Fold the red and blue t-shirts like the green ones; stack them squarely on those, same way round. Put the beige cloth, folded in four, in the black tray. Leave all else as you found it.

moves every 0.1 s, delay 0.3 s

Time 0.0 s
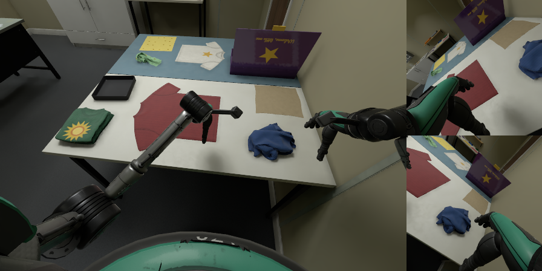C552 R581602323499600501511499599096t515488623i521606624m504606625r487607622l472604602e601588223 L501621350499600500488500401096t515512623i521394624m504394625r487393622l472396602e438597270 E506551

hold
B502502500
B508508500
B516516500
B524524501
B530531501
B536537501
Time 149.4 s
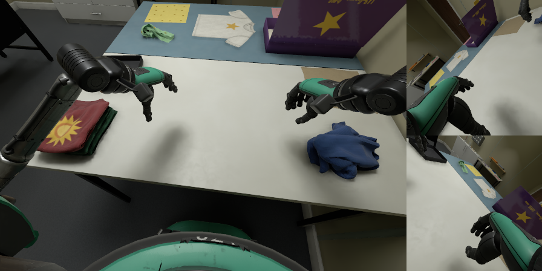C558 R560590323498600509476491597031t515523624i521570625m504570625r487570622l472572609e613572229 L468591333505600507449509415096t515513623i521394624m504394626r487393621l472396603e395579257 E506551

R522499511492504499500
R524500512492505499500
R526500512491505499500
R528500512490505499500
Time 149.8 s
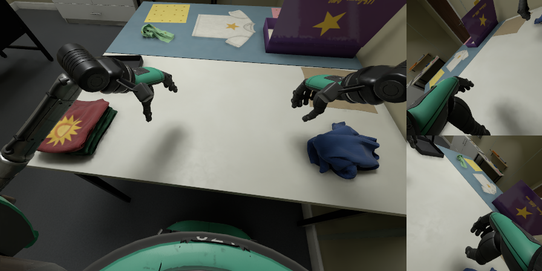C558 R567590326499600500480500598033t515523624i521571625m504571625r487571622l472574609e613570233 L468591333505600507449509414096t515513623i521394624m504394626r487393621l472396603e395579257 E506551

R529500512489505499500
R529500512488506498500
R529500512488506498500
R528500511488506498500
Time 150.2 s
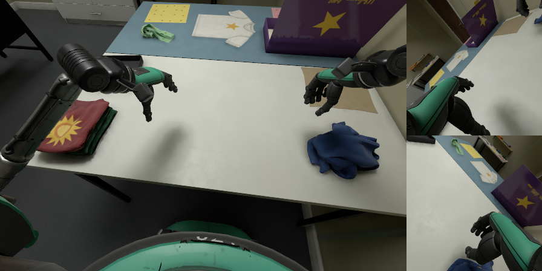C558 R578591331500599486487514598033t515523624i521571625m504571625r487571622l472574609e612568240 L468591333505600507449509415096t515513623i521394624m504394626r487393621l472396603e395579257 E506551

R527501509488507498500
R525500506488507498500
R524501504488506498500
R522502502487505499500
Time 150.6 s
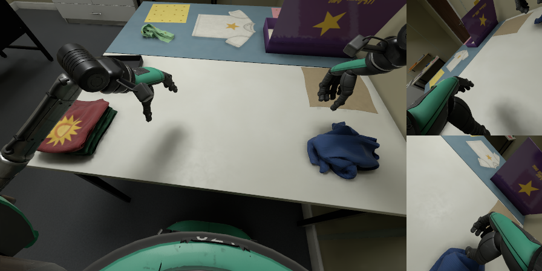C558 R589591334500595469496531595033t515523624i521571625m504571625r487571622l472574609e610566249 L468591333505600507449509414096t515513623i521394624m504394626r487393621l472396603e395579257 E506551

R520504501487504500500
R518506501488504500500
R516509501488503500500
R514512500488503500500
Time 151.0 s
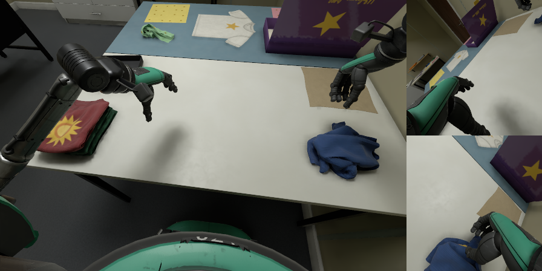C558 R598591335498588452503548588033t515523624i521571625m504571625r487571622l472574609e608562257 L468591333505600507449509415096t515513623i521394624m504394626r487393621l472396603e395579257 E506551

R513513500489503501500
R512512500491503500500
R510511500492502500500
R508510500493501500500
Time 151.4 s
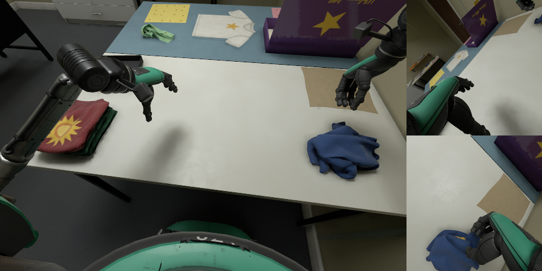C558 R604595335495580440506560580033t515523624i521571625m504571625r487571622l472574609e606560262 L468591333505600507449509414096t515513623i521394624m504394626r487393621l472396603e395579257 E506551

R506509500493501500500
R503505500496501500500
R501502500
hold
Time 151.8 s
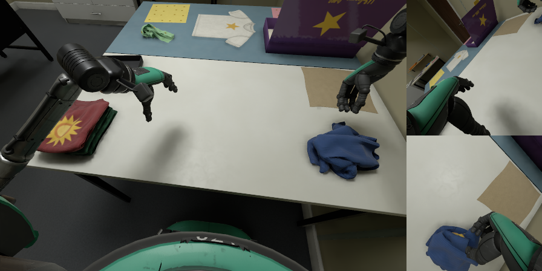C558 R608600334492571430508570571033t515523624i521571625m504571625r487571622l472574609e601558268 L468591333505600507449509415096t515513623i521394624m504394626r487393621l472397603e395579257 E506551

hold
hold
hold
hold
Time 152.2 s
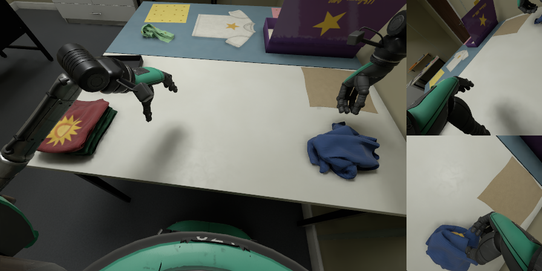C558 R608600334492571430508571570033t515523624i521571625m504571625r487571622l472574609e601557269 L468591333505600507449509415096t515513623i521394624m504394626r487393621l472396603e395579257 E506551

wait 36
R500502498
R500504496
R500507494
R500508493
R500509492
R500509491
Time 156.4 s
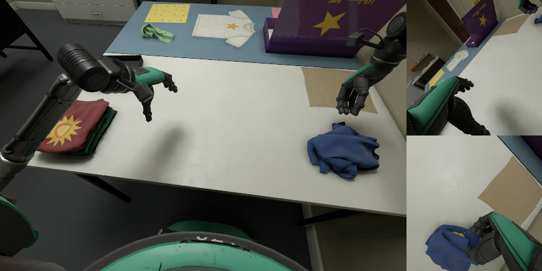C558 R608601334492571430508571570033t515523624i521571625m504571625r487571622l472574609e601558268 L468591333505600507449509415096t515513623i521394624m504394626r487393621l472396603e395579257 E506551

R499510491
R499510490
R499510490
R499509490
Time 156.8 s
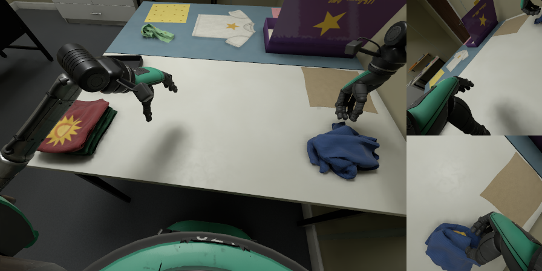C558 R608605330492571430508571570033t515523624i521571625m504571625r487571622l472574609e603561263 L468591333505600507449509415096t515513623i521394624m504394626r487393621l472396603e395579257 E506551

R499508490
R499507491
R499506492
R500505494
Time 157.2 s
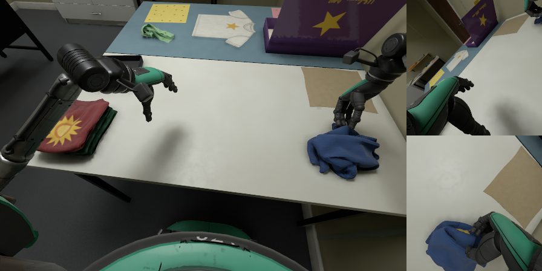C558 R608609326492571430508571570033t515523624i521571625m504571625r487571622l472574609e605564259 L468591333505600507449509415096t515513623i521394624m504394626r487393621l472396603e395579257 E506551

R500503496
hold
hold
hold
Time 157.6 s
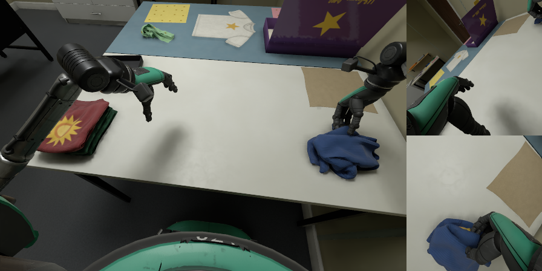C558 R607612324492571430508571570033t515523624i521571625m504571625r487571622l472574609e606565257 L468591333505600507449509415096t515513623i521394624m504394626r487393621l472397603e395579257 E506551

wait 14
R500499500t500504500i500496500m500496500r500495500l500496500
R500497500t500505500i500495500m500495500r500494500l500495500
Rt500505500i500495500m500495500r500494500l500495500
Rt500504500i500495500m500495500r500494500l500495500
Rt500504500i500495500m500495500r500494500l500495500
Rt500504500i500495500m500495500r500494499l501494500
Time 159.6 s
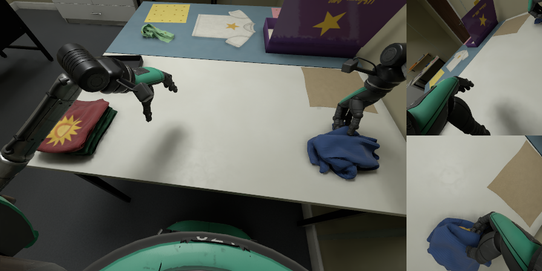C558 R607611323492571430508571570026t515526624i521567625m504567626r487566622l472570609e606565256 L468591333505600507449509415096t515513623i521394624m504394626r487393621l472396603e395579257 E506551

Rt500504500i500495500m500494500r501494499l501494500
Rt500504500i500495500m500494500r500494500l500494500
Rt500504500i500495500m500494500r500495500l500495500
Rt500505500i500494500m500494500r500495500l500495500
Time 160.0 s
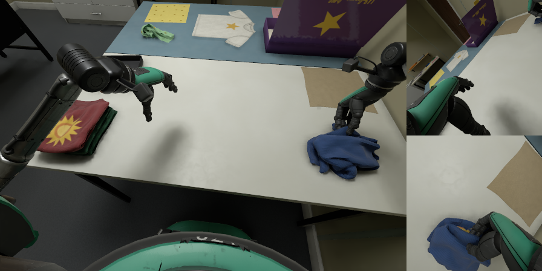C558 R607611323492571430508571570015t515531624i521561625m504561626r487559622l472563609e606565256 L468591333505600507449509415096t515513623i521394624m504394626r487393621l472396603e395579257 E506551

Rt500505500i500494500m500494500r500494500l500494500
Rt500505500i500494500m500494500r500495500l500494500
Rt500506500i500493499m500493499r500495500l500494500
R499499501t500508499i500493498
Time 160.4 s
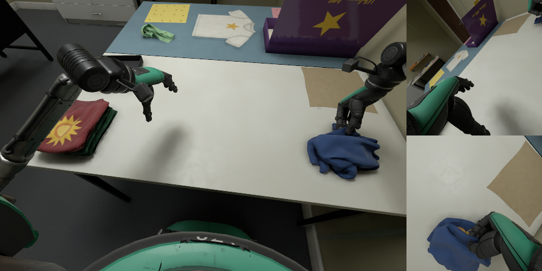C558 R607611323492571430508571570004t515536625i521555626m504554626r487553622l472556609e606565256 L468591333505600507449509415096t515513623i521394624m504394626r487393621l472396603e395579257 E506551

R499494501502500500500t500511497i499493498m500495498
R498488501503500500500t502524491i498486495m501491495
R497483500505500499500t504534484i497480491m501488493
R496481500506500499500t504537483i498480491m501487493
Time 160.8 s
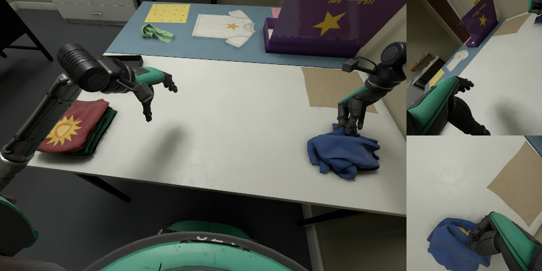C558 R607611323492571430508571570001t515535626i522552626m504551627r487547622l472550610e606565256 L468591333505600507449509415096t515513623i521394624m504394626r487393621l472396603e395579257 E506551

R496479501506500499500
R495478501506500500500
R494477502507500500500
R493477501508500499500
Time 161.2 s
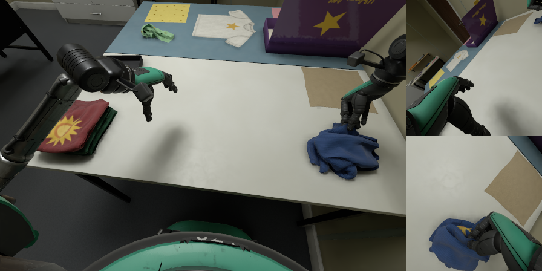C558 R606606324493575434509566575000t516537625i522551626m502548626r487547622l472549609e608564254 L468591333505600507449509415096t515513623i521394624m504394626r487393621l472396603e395579257 E506551

R492476501509499499500t504535483
R492476501510499499500
R492476501511498500500
R492476501511498500500
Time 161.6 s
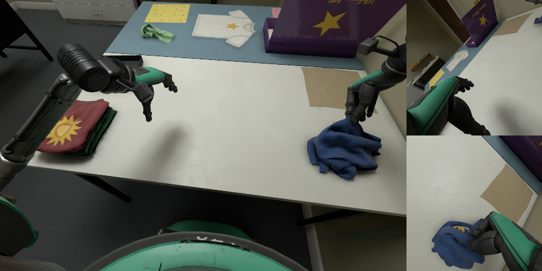C558 R604596325494582443509557582000t515538625i521551626m502548626r487547622l472549609e611563250 L468591333505600507449509415096t515513623i521394624m504394626r487393621l472396603e395579257 E506551

R491477501510498500500e507494490
R490477501510499499500
R491478501511499499500
R490480501511498500500
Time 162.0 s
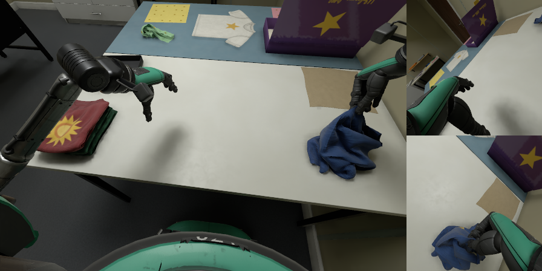C558 R601587326496589455507545589000t515538625i521551626m502548626r487547622l472549609e613562247 L468591333505600507449509415096t515513623i521394624m504394626r487393621l472397603e395579257 E506551

R491481501510498500500
R490483501509498500500
R491484501509499500500
R491485500509499500500
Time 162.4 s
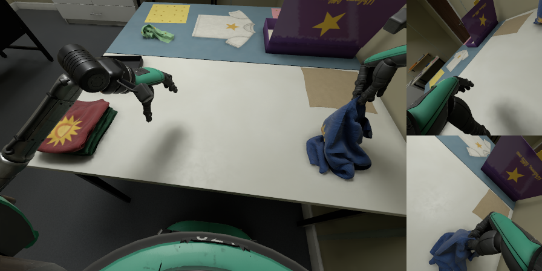C558 R596578327498596471505530595000t515538625i521551626m502548626r487547622l472549609e616560243 L468591333505600507449509415096t515513623i521394624m504394626r487393621l472396603e395580257 E506551

R492487500508499499500
R492489500507499499500
R493491501506499500500
R495492501505499500500
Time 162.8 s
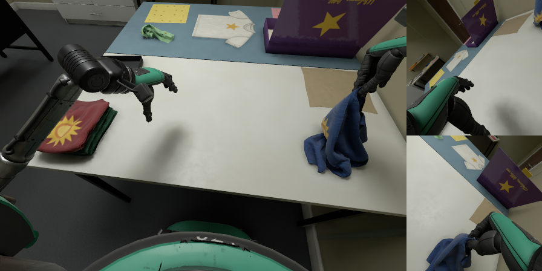C558 R593573327499598481504519598000t515538625i521551626m502548626r487547622l472549609e617560241 L468591333505600507449509415096t515513623i521394624m504394626r487393621l472396603e395580257 E506551

R497495500503499500500
hold
hold
hold
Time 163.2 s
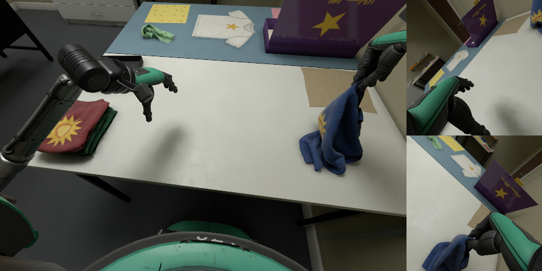C558 R591569328500600490503510599000t515538625i521551626m502547626r487547622l472549609e617560240 L468591333505600507449509415096t515513623i521394624m504394626r487393621l472396603e395580257 E506551

hold
hold
hold
hold
hold
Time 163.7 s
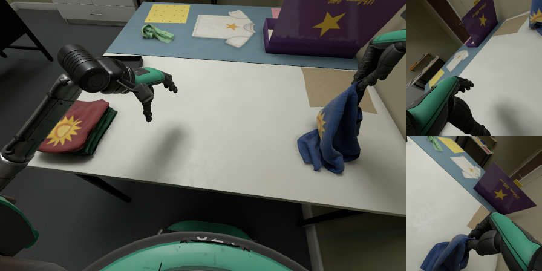C558 R590569328500600491502509600000t515538625i521551626m502547626r487547622l472549609e617560239 L468591333505600507449509415096t515513623i521394624m504394626r487393621l472396603e395580257 E506551

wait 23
R500498500
R498493500502500500500
R495487501503499500500
R494482501503498500500
R493480501503498500500
R492479501504498500500
R491477501504498500500
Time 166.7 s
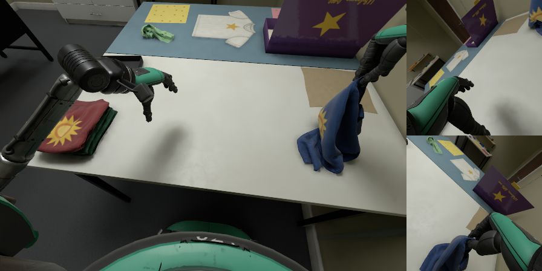C558 R589565328500600494502506600000t515538625i521551626m502547626r487547622l472549609e617560240 L468591333505600507449509415096t515513623i521394624m504394626r487393621l472396603e395580257 E506551

R490475501505498501500
R489474501505498501500
R489473501505498500500
R488471501505498500500
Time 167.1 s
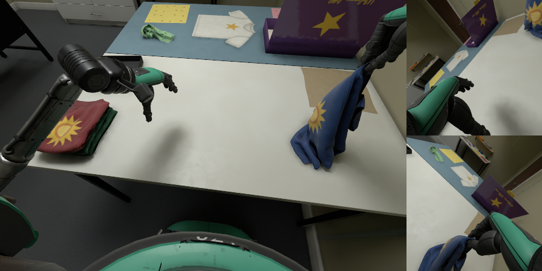C558 R586557329500600499499501600000t515538625i521551626m502547626r487547622l472549609e617558243 L468591333505600507449509415096t515513623i521394624m504394626r487393621l472396603e395580257 E506551

R487470501506498501500
R486470502506497501500
R485469502506497500500
R485468502506497500500
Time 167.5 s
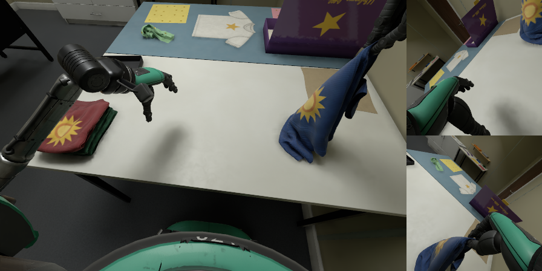C558 R581545330499600506496494600000t515538625i521551626m502547626r487547622l472549609e616556248 L468591333505600507449509415096t515513623i521394624m504394626r487393621l472396603e395580257 E506551

R484467502506497501500
R483467502506497501500e499481513
R483467502506497501500e499478513
R483467502505497501500
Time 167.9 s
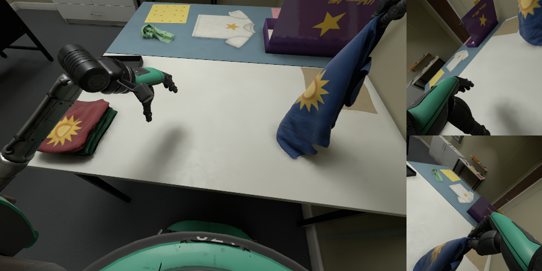C558 R575533331499599514492485599000t515538625i521551626m502547626r487547622l472549609e614552255 L468591333505600507449509414096t515513623i521394624m504394626r487393621l472397603e395580257 E506551

R481466502505496501500e492482518
R481466503505496501500e495477513
R481467503506497501500e494477512
R481468502505497501500
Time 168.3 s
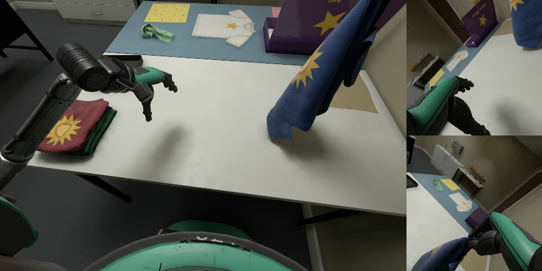C558 R568519332497598521488478597000t515538625i521551626m502547626r487547622l472549609e612544261 L468590333505600507449509415096t515513623i521394624m504394626r487393621l472396603e395579257 E506551

R480469502505497501500
R479470503505497501500
R479472503505497501500
R479473502505497501500
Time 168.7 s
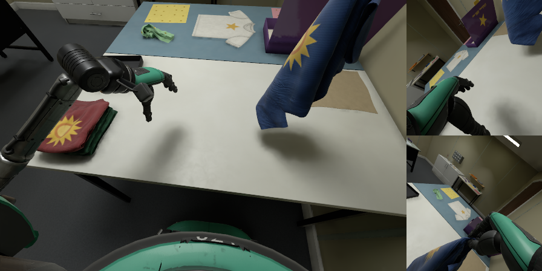C558 R559505333495596529483471594000t515538625i521551626m502547626r487547622l472549609e608534269 L468591333505600507449509415096t515513623i521394624m504394626r487393621l472396603e395580257 E506551

R480475502505497501500
R480476502505497501500
R481478502504496501500
R481480502503496501500
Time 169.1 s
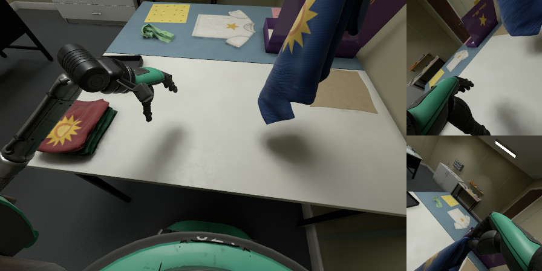C558 R552495334493594534480465592000t515538625i521551626m502547626r487547622l472549609e603529274 L468591333505600507449509414096t515513623i521394624m504394626r487393621l472396603e395579257 E506551

R481483502502496501500
R481484502502497501500
R482485501502497501500
R483486501502498501500
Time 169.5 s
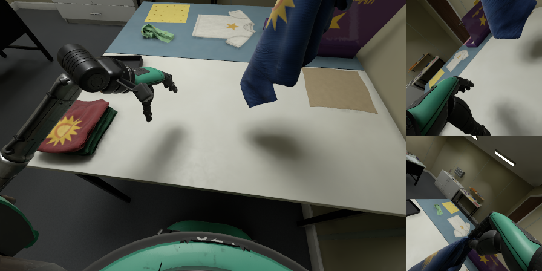C558 R543486336489592538475461588000t515538625i521551626m502547626r487547622l472549609e596522279 L468591333505600507449509414096t515513623i521394624m504394626r487393621l472396603e395579257 E506551

R484488501502498501500
R487490501502498501500
R492493501501498500500
hold
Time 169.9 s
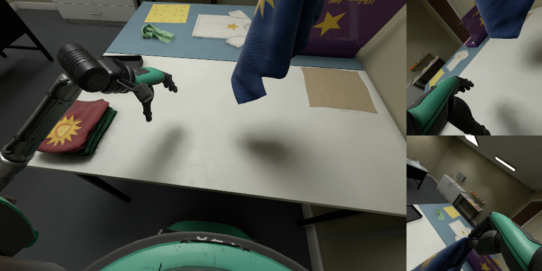C558 R536480336487591540473458587000t515538625i521551626m502547626r487547622l472549609e592518282 L468591333505600507449509415096t515513623i521394624m504394626r487393621l472397603e395579257 E506551

hold
R500500499
hold
hold
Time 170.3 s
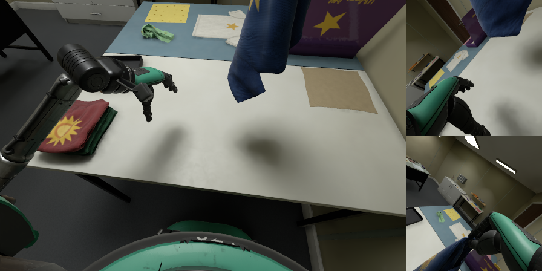C558 R534478337487591540471458586000t515538625i521551626m502547626r487547622l472549609e590517283 L468591333505600507449509415096t515513623i521394624m504394626r487393621l472396603e395579257 E506551

hold
hold
hold
hold
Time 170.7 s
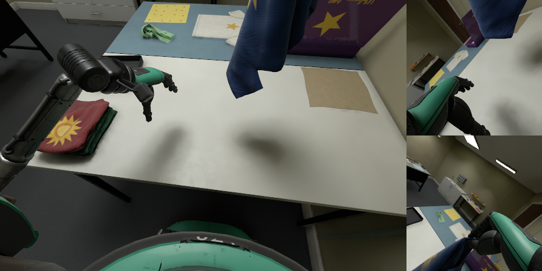C558 R534478337487591540471458586000t515538625i521551626m502547626r487547622l472549609e590517283 L468591333505600507449509415096t515513623i521394624m504394626r487393621l472396603e395579257 E506551

hold
hold
hold
hold
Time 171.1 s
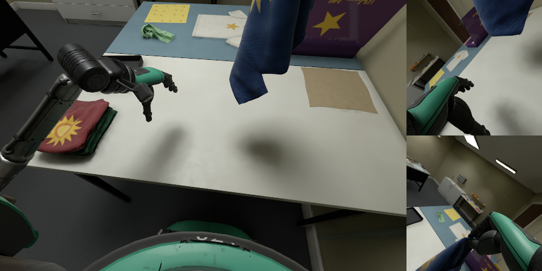C558 R534478337487591540471458586000t515538625i521551626m502547626r487547622l472549609e590517283 L468591333505600507449509415096t515513623i521394624m504394626r487393621l472396603e395579257 E506551

hold
hold
hold
hold
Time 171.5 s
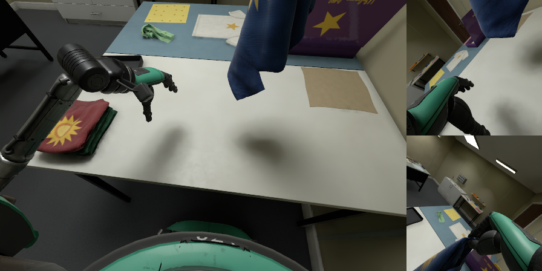C558 R534478337487591540471458586000t515538625i521551626m502547626r487547622l472549609e590517283 L468591333505600507449509415096t515513623i521394624m504394626r487393621l472396603e395579257 E506551

hold
hold
hold
hold
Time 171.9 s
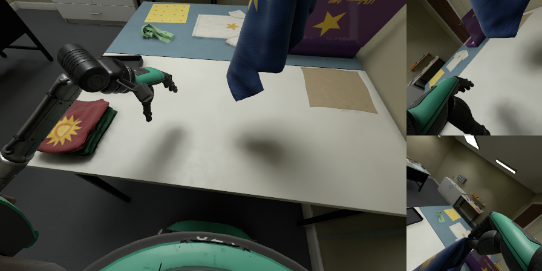C558 R534478337487591540471458586000t515538625i521551626m502547626r487547622l472549609e590517283 L468591333505600507449509415096t515513623i521394624m504394626r487393621l472396603e395579257 E506551

hold
hold
hold
hold
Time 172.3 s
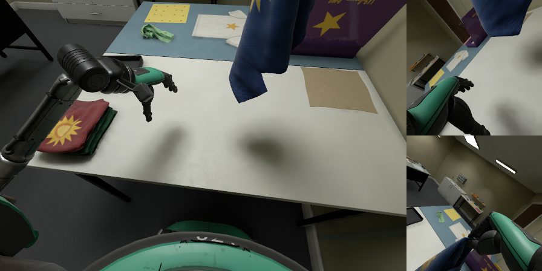C558 R534478337487591540471458586000t515538625i521551626m502547626r487547622l472549609e590517283 L468591333505600507449509415096t515513623i521394624m504394626r487393621l472396603e395579257 E506551

hold
hold
hold
hold
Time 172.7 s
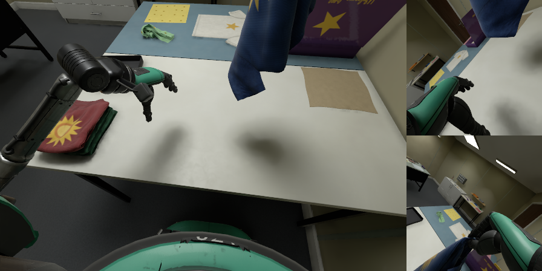C558 R534478337487591540471458586000t515538625i521551626m502547626r487547622l472549609e590517283 L468591333505600507449509415096t515513623i521394624m504394626r487393621l472396603e395579257 E506551

E499497
E495479
E489449
E482417
